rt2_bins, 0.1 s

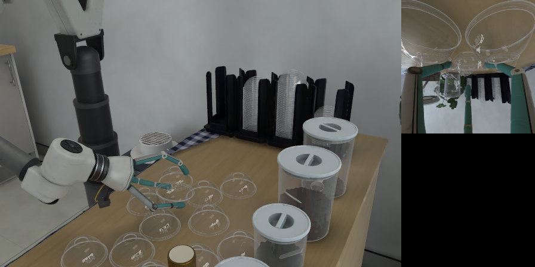R 513 -216 54, 45 73 -51, -61 67 43, 81, tips 0 -51 199, 42 27 200, -35 20 199. Base. Camera 1008 -868 579, -49 76 -42, 85 52 -4

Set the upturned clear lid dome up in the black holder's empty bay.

0 128 129 133 122 131 128 158 128 128 128 128 128 128 128 128 128 128 128 128
